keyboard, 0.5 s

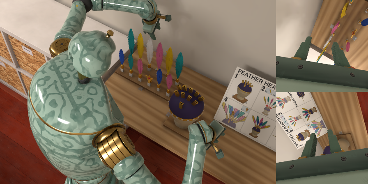R 318 1234 737, 50 77 39, -61 64 -47, 28. L 89 1230 1328, 23 94 27, -38 34 -86, 50. Base. Camera 1546, 0 79 61, 100 0 0

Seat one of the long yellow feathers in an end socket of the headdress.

R> a28 f3 w82 k7 q15 l12 L> a54 f5 w41 k11 e7 j11
